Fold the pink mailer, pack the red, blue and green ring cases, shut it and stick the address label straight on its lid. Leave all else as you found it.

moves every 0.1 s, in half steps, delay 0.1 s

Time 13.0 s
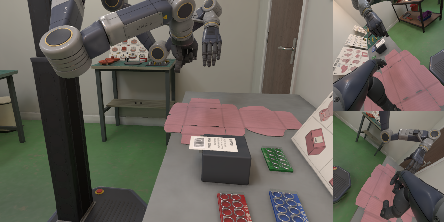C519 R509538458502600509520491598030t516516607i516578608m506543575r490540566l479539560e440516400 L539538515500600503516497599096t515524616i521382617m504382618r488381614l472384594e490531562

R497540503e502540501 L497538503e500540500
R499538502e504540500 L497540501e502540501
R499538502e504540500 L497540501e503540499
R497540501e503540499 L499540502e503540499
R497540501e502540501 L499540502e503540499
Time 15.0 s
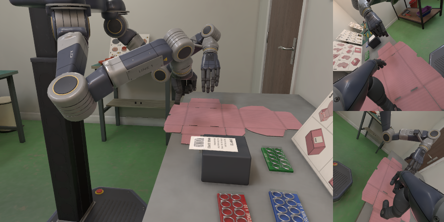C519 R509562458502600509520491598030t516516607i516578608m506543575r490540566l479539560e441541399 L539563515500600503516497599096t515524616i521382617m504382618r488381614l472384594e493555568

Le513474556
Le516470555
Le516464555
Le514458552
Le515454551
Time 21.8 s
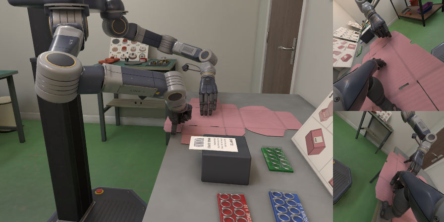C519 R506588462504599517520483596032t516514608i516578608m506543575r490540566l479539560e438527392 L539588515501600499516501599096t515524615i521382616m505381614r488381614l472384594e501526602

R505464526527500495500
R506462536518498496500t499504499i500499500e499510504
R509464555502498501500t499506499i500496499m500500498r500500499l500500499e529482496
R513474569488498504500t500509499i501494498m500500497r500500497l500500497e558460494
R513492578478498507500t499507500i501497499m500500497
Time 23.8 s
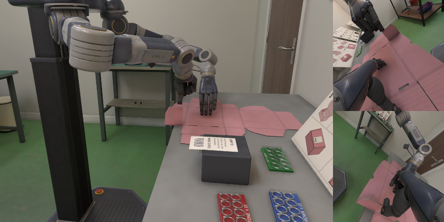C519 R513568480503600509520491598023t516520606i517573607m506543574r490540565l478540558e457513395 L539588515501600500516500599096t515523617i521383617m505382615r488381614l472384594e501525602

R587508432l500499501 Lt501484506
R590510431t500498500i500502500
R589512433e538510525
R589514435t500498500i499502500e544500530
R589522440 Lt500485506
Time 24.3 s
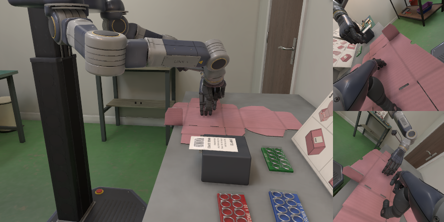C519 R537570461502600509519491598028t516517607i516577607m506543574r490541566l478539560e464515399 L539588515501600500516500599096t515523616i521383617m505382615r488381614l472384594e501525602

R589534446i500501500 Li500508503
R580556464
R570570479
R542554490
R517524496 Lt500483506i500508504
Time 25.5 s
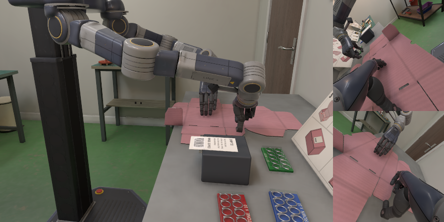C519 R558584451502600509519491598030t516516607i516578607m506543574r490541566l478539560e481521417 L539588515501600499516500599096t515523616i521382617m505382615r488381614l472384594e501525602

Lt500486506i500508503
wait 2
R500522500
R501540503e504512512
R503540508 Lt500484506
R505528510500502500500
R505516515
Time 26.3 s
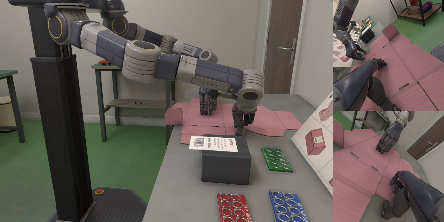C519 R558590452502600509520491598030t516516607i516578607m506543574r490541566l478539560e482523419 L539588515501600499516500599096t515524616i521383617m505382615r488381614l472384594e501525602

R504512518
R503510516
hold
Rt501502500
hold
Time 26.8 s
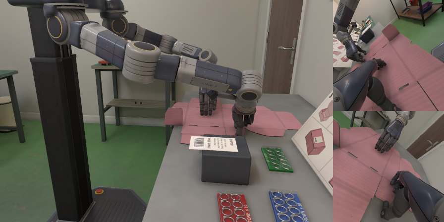C519 R558590453503600507521492597031t516514607i516578607m506543574r490541566l478539560e482524420 L538588515501600499516500599096t515524616i521383617m505382615r488381614l472384594e501525602

R501510509504498501500t501503499
R501502509511498500500
R501490509520498497500
R502478511529500496500
R503470516532500495500t500504498
R503466525527498495500
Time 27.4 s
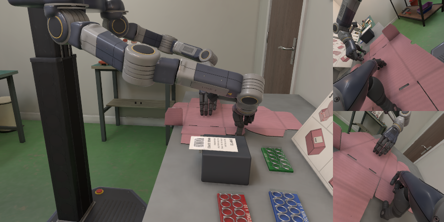C519 R558588453505598520520480596032t516514608i516578607m506543574r490541566l478539560e481526419 L539588515501600499516500599096t515524616i521383617m505382615r488381614l472384594e501525602

R505462538518498496500t500504499i500499500
R509466557502498501500t500505499i500497499m500500499r500500499l501500499e500486494
R511474568485498505500t500506500i500496499m500500497r500500497l501501498
R510494581478498507500
R513516586474498507500m500500497l500501498
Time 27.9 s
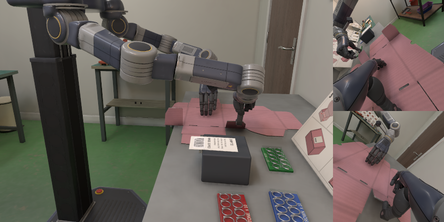C519 R560576459506597525520474594031t516514608i516575607m506544573r490541564l479539559e481522417 L539588515501600499516500599096t515524616i521383617m505382615r488381614l472384594e501526602

R512540581478498507500t500505500m500500498r500500499l500500498
R515532561488500504500t501505499i500496500r500500499
R509530544m500500499l500500499e518502532
R507538537
R507544528t500503499i500498500
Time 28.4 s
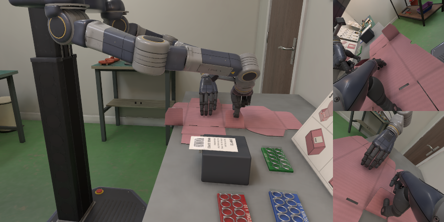C519 R562582478501600509520491598021t516521607i517571607m506544570r490540562l479540556e488520427 L539588515501600500516500599096t515523616i521382617m505382614r488381614l472384594e501525602

R504542517t500503499i500498500
R503510497t501504499i501497499r499501499
R501476481t501504500i501496499m500500499l500500499
R501462470500500500500t501505500i501496499r500501499
R499462468496500499500t500505500i500496500m500500498r500500499
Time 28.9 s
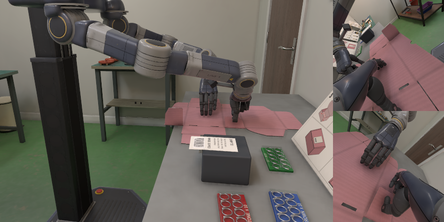C519 R563586480502600509520491598014t517526605i518567606m506544569r490541561l478540556e488522429 L539588515501600500516500599096t515523616i521383617m505382614r488381614l472384594e501525602

R498476471486498497500t500505499i500495499r500500499l501501499
R497492473474496495500i500497500r500500499e500464483
R499498474468496494500t501503499i501497500
R500500477469496492500t501504500i501496500r500500499
R500504478473496492500t501504499i501495499
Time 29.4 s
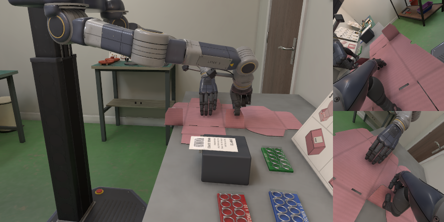C519 R562580471506599492518507598005t517533604i518561605m506544567r490541560l479541554e487514424 L539588515501600500516500599096t515523616i521383617m505382614r488381614l472384594e501525602

R498504478479498494500t500505499i500495499
R499502480493498495500t500506499i500495499
R500502483509500499500t500506499i500495499
R500504483515500499500t501506498i501495499m500501500
R499504485515500499500t501507497i501494498l500500499
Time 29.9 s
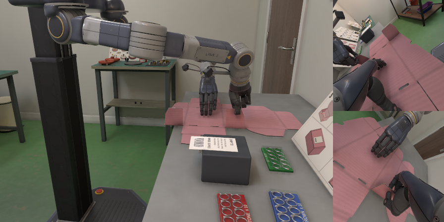C519 R561579466511597480517518597000t518539604i519554605m506544567r490541560l479541554e486511420 L539588515501600500516500599096t515523616i521383617m505382614r488381614l472384594e501525602

R500504489511500500500t501508497i501493497r500501499
Rt501509496i501492496m500500499
Rt501510495i502491496r500501499
Ri502490495m500500499l500500499
Rt501511494i501489494m500500499r500500499
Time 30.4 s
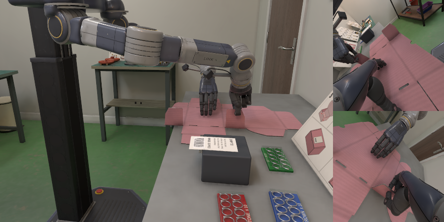C519 R561579464512598487517510598000t518540605i520554606m506544566r490542559l479541553e484513418 L539588515501600500516500599096t515523616i521383617m505382614r488381614l472384594e501525602

Ri500488493
Rt502512493m500500499r500500499l500501499
Rt502513493i501487492r499501499
hold
hold
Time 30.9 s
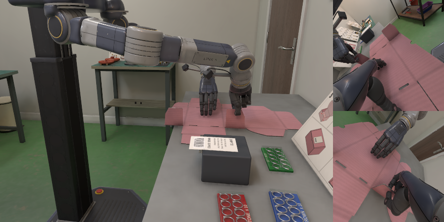C519 R561579464512598487517510598000t517540605i519554606m506544564r490543557l478542552e484513418 L539588515501600500516500599096t515523616i521383617m505382614r488381614l472384594e501525602

Rt503514492m500501499r500500499
hold
R503506499
R489498502503502499500e489492483
R471490504503504497500e474486462
R459490506504504495500e464490454
R453496506506504496500
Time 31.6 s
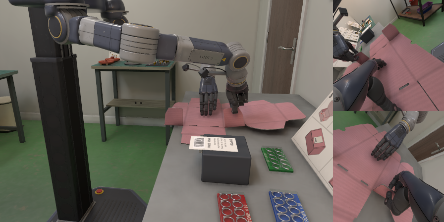C519 R557577465515598488519509598000t517540605i519555607m506545563r490543556l478542551e481511414 L539588515501600500516500599096t515523616i521383617m505382614r488381614l472384594e501525602

R450502507505502498500
R450510509503502497500i503486490l500500499
R450518509504502495500
R452526510503504497500e466504472
R456534509504504500500e472504479
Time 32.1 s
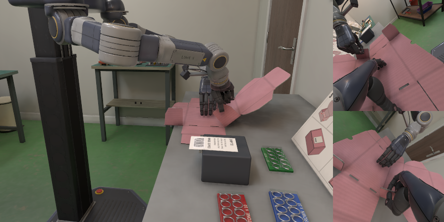C519 R546576467521597491523504597000t514539606i519553607m506546560r490543556l478542551e471511403 L539588515501600500516500599096t515523616i521383617m505382614r488381614l472384594e501525602

R461540507504502500500t507516489e474516484
R469546503504502500500t506516489i502489492
R476548502504502501500
R490540498503500503500
Rt504513492i501493495m500500502
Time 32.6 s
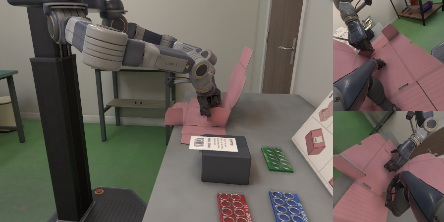C519 R536581470526596493525500597000t514537607i520551606m507545559r490543556l478542551e464513399 L538588515502600500516500599096t514523616i520382617m504382614r488381614l472384594e501525602

Rt502505498i501498499
R512520492t500499500i500501500m500500501
R512518492t500498500i499503501
R514516492t501500500i499502501
Rt501500500i500502500
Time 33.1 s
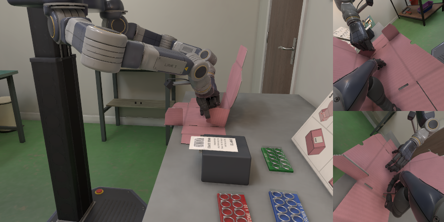C519 R536582469525596494524500597000t513534607i520552606m507545558r490543556l478542550e463514398 L538588515502600500515500599096t514523616i520382617m504382614r488381614l472384594e501525602

R513514494t501497499i499506500m499500503r500499502l500500501
Rt503493499i499510501m499498510r500498505l501499504
R511508493t504496499i499506501l500499503
R513484494t504494500i498507501m499500516r500498510l500499504
R510456495t503494499i498507501m499501514r500499510e503472497
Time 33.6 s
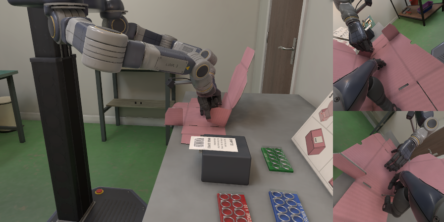C519 R537581469525597493525500597009t516528607i519561607m507543566r490541559l478541554e464514398 L538588515502600500516500599096t514523616i520383617m504382614r488381614l472384594e501525602

R495438496i499507501m499501508r500500509l501498504e492460488
R477436493502502501500t499498500i499505500m500500501r500500502e480460484
R464450493504510501500i500503500r500500498l501499503
R456464498506520500500i500503500m500499498r500500498
R460482504506528500500i500502500r500500498
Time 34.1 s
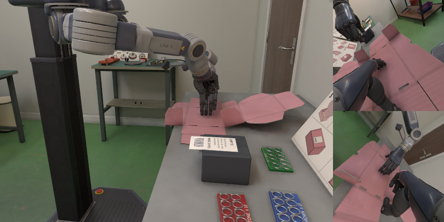C519 R532565467524597494530498595019t517523606i517570608m506544575r490540567l478539559e459504395 L539588515501600500516500599096t515523616i521383617m505382614r488381614l472384594e501525602

R470496510506534500500t500499500m500500499e481454493
R478504513508536501500e492450499
R480506514511534500500i500501500e497458503
R481506516511534500500e496486499
R478508518508534501500t499499500i499502500e497530497
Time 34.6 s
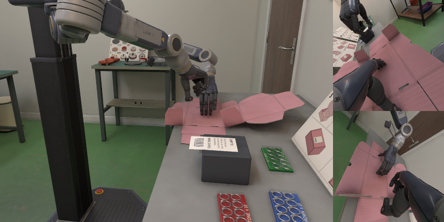C519 R524564470523597494556492583021t517522606i517572608m506544574r490540566l479539559e454492393 L539588515501600500516500599096t515523616i521383617m505382614r488381614l472384594e501525602

R480508514508536501500e492562493
R484506513509536499500t500499500e491574495 Le502512488
R484506513509536499500t500499500e496578500
R482506514509536499500t500499500i500501500e500576506
R482506514507536498500e508570514
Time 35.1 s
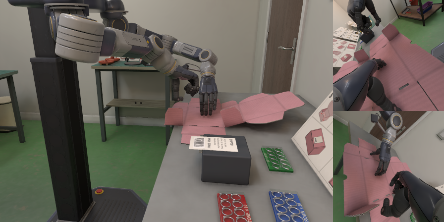C519 R517565475521598495582485556023t516520606i516573608m506544574r490540566l479539559e452507392 L539588515501600500516500599096t515523616i521383617m505382614r488381614l472384594e501525602

R484506515507536498500t500499500e516566521
R484506515509536499500e519560524
R482508514509536499500t500499500i500501500
R480508514506534500500
R480508514506534500500t500499500i500501500
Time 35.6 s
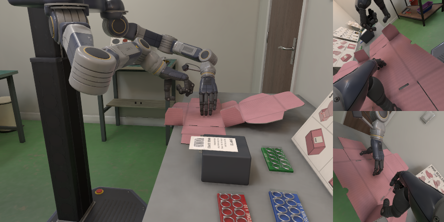C519 R511566479521598496595480524025t516519606i516575608m506544574r490540566l479539559e456525397 L539588515501600500516500599096t515523616i521383617m505382614r488381614l472384594e501525602

R482508514509536499500
R482512519509534499500t500498500i500502500e534548551
R481528529506534500500e542550565
R483546539506530500500i499502500
R488568549504518501500
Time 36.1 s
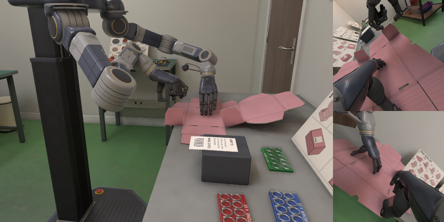C519 R505571486521598497597479490028t517517607i516577608m506544574r490540566l479539559e464540411 L539588515501600500516500599096t515523616i521383617m505382614r488381614l472384594e501525602

R493578553500508500500i500501500
R498552533e510522536
hold
hold
R503502497
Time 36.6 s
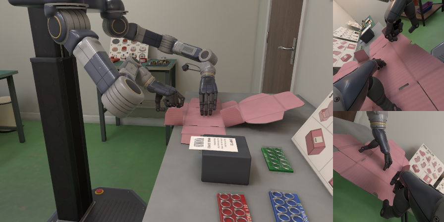C519 R503583495521598496596478484029t517517607i516578608m506544574r490540566l479539559e468549423 L539588515501600500516500599096t515523616i521382617m505382614r488381614l472384594e501525602

R503506499500500500500
R503524499499500487500
R505542498495502473500
R511542498495502468500
R518532498496500471500
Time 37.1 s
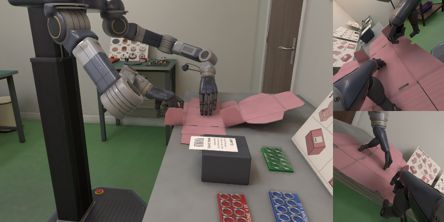C519 R504589494534594494592465484029t517517607i516578608m506544574r490540566l479539559e467549423 L539588515501600500516500599096t515523616i521383617m505382614r488381614l472384594e501525602

R522510498496498477500
R523488500496500482500
R519472501497500486500t499499500e516490508
R515462499499500491500e516488502
R520456497501500498500e510486495
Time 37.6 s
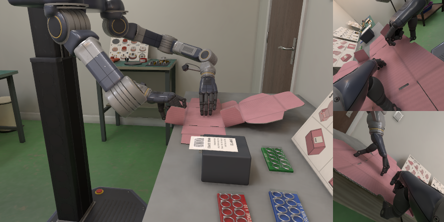C519 R509586494552585491584447486030t516516607i516578608m506544574r490540566l479539559e469549425 L539588515501600500516500599096t515523616i521382617m505382614r488381614l472384594e501525602

R527456495501500509500e506484489
R535464487505502521500t500504499i500497499m500500499e501482481
R536476484506500530500t501508498i501493498m500500497r500500497l501501498
R532486482506500530500t501514497i502489497m500500497
R526494482505500527500t500514497i501490497m500500497r500500497l501500497
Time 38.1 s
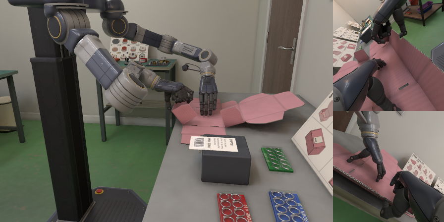C519 R515578493538592493591461484026t517517607i517573606m506544572r490540564l479539558e471545422 L539588515501600500516500599096t514523616i521382617m505382614r488381614l472384594e501525602

R520498480504500523500t500513497i501493498m500500497r500500497l500500498
R516500480504500523500t499507499i500498500m500500497r500500497l500500498
R513502483504500523500t500512497i501493499m500500497r500500497l500500498
R510504485505500521500t500509497i501495499m500500497r500501497l501501498e498490489
R510506485504500518500t500508497i501496499m500500497r500501497l501501498
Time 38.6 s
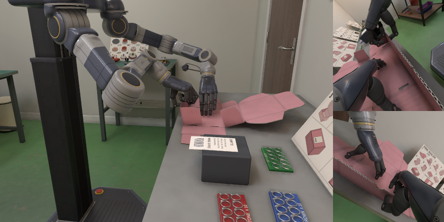C519 R517578489517598497597482484008t518530605i518562604m506544567r490540560l479540554e469543418 L538588515501600500516500599096t514523616i521382617m505382614r488381614l472384594e501525602

R509506486503500516500t499503498i500501501m500500497r500501497l500501498
R506506489503502516500t500508498i500496501m500500497l500500498
R505506493503502514500t500507499m500501498r500501498l500501498
R504506495502500511500t500511497i501492498r500501499l500501499
R502508494503500510500t500507497i501496498r500502499
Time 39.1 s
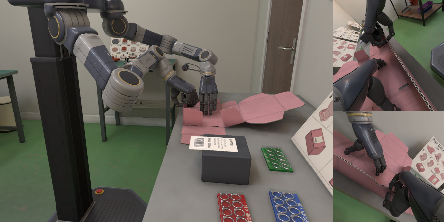C519 R517578488504600499598496483000t519536604i519557604m506544563r490541556l479541551e469542417 L538588515501600500516500599096t514523616i521382617m504382614r488381614l472384594e501525602

R505506493502500507500t499496503i499505504m500499510r500499507l501498506
Rt498495504m500499511
Rt498495504m500500512
Rt499499501i500497501m500501508r500500505l500499504
Rt500501499m500500502
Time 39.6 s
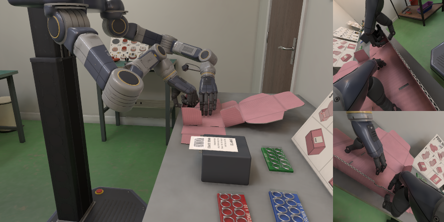C519 R517579487501600500599499483005t518531608i518560608m506544574r490540563l479539557e469542417 L538588515501600500516500599096t514523616i521382617m504382614r488381614l472384594e501525602

Ri501495500l500500502
Ri501495500
Ri500497500m500500499
Rt500506497i500497498m500500498r500500499l500500499
Rt501511494i501493494m500500497r500500497l500500498
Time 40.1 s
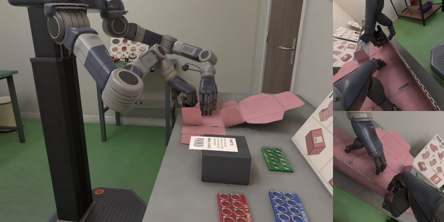C519 R517579487500600500599500483002t518532608i519553608m506544575r490540566l479539560e469542417 L538588515501600500516500599096t514523616i521382617m504382614r488381614l472384594e501525602

R505504498t502516490i503489491m500500497l501500497
Rt501517490i502490493m500500497r500500497
Rt502518490i502491495m500500497r499500497l501500497
Rt502517491m500500497
Rm500500497r500500497l500500498
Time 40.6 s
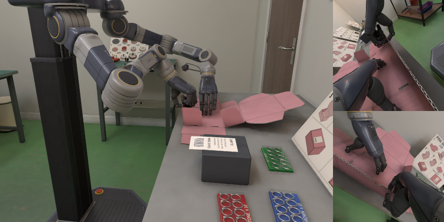C519 R517579487501600500599499483000t518535606i520549604m506544570r490541562l479539556e469542417 L538588515501600500516500599096t514523616i521382617m504382614r488381614l472384594e501525602

Rm500500497l500500498
Rm500500497r500501497l500500498
R505504498
R510512497m500500497r500501497l500501498
R517520496
R518528496
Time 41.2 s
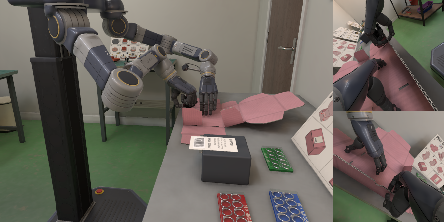C519 R517579487501600500599499483000t518534607i520548604m506545567r490542558l479539552e469542417 L538588515502600500516500599096t514523616i521382617m504382614r488381614l472384594e501525602

R519534494m500500498r499501499l500501499
R519534494
hold
hold
hold
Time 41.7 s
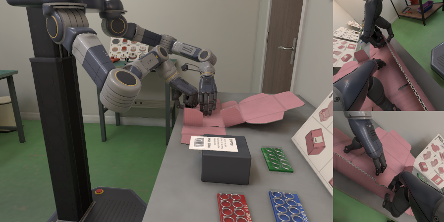C519 R518580487500600501599500484000t518533607i520547603m506548564r490543556l478541551e468542417 L538588515502600500515500599096t513523616i520382616m504382614r488381614l472384594e501526602

L500496506e506482502
L502450511e508458512
L509412510502498505500t502490503i500505502e507446515
L508402512502492507500t501498501i500501501e506446513
Rm500499498l500501500 L513426511503484514500t500504498i500498499e508460501
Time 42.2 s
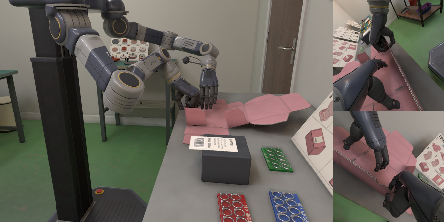C519 R521581487500600500599500484000t519535605i520549604m506546565r489543555l478541551e469543417 L539578517500600502515498599096t515508622i521390620m504382616r488381614l472384594e502519604

L518456509502478522500t499513495i500494497m500499500r500499499e509476493
L523478507501474526500t499516494i500491496l500499499
L523490507501474526500t499513495i500492496m500498500r500498499
L522496508503474525500t498507497
L522496508503472525500t500504498m500498500r500499499l500498498
